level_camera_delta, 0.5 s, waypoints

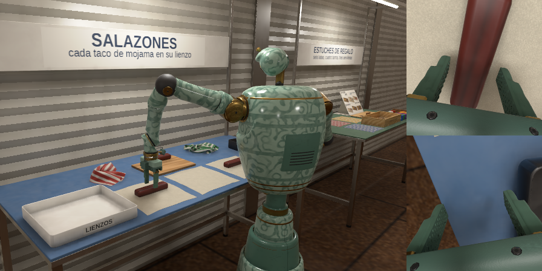R 459 543 1963, 1 100 0, -70 1 72, 72. L -229 596 1479, -1 100 0, 70 1 -72, 60. Base. Camera 643, 1 24 97, 100 -2 0

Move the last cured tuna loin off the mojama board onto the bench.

R500500500 L501471510500500500500
